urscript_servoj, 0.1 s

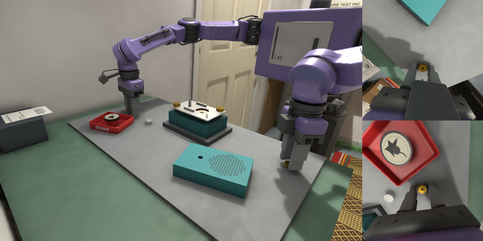R joints 93 31 74 58 -52 -94 -137, 648 -255 29, -1 -1 -100, 19 -98 0, 31. L joints 114 60 54 124 -65 -84 56, 419 225 32, 0 0 -100, -47 -88 0, 31. Torso joints 723. Base. Camera 866 448 325, -47 -78 -42, -86 51 2
servoj([1.6156, 0.5408, 1.2911, 1.0151, -0.9118, -1.6464, -2.3895]) # right
rq_move(170) # right
servoj([1.9931, 1.0502, 0.9364, 2.1687, -1.1267, -1.4641, 0.9780]) # left
rq_move(170) # left
set_torso([0.723])
set_base([0.000, 0.000, 0.0000])

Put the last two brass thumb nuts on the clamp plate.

servoj([1.5884, 0.5429, 1.3252, 1.0118, -0.9407, -1.6499, -2.3858]) # right
servoj([1.9768, 1.0479, 0.9292, 2.1668, -1.1536, -1.4428, 0.9742]) # left
set_base([0.000, 0.000, -0.0001])
